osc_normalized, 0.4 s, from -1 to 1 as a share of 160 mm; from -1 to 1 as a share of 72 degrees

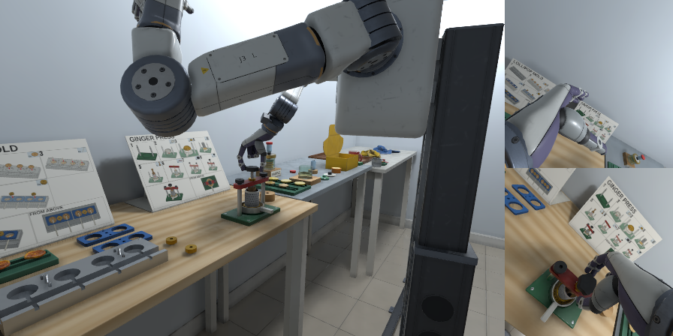R 436 -132 173, -2 0 -100, 100 -2 -2, 50, tips 15 14 124, 24 79 125, 7 79 125, -10 40 66, -21 39 60. L 553 138 605, 24 -91 -34, -95 -29 9, 96, tips 15 12 123, 21 -106 124, 4 -106 125, -13 -107 122, -28 -104 102. Base. Camera 2 779 368, 42 -89 -19, -90 -43 1

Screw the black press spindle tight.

[0.003, -0.004, 0.001, 0.006, -0.003, 0.540, 0.19, 0.001, 0.037, 0.000, 0.000, -0.039, 0.000, 0.000, -0.039, 0.000, 0.000, 0.000, 0.000, 0.000, 0.000, 0.000, 0.000, 0.000, 0.000, 0.000, 0.000, 0.000, -1.00, 0.000, 0.000, 0.000, 0.000, 0.000, 0.000, 0.000, 0.000, 0.000, 0.000, 0.000, 0.000, 0.000, 0.000, 0.000, 0.000, 0.000, 0.000]
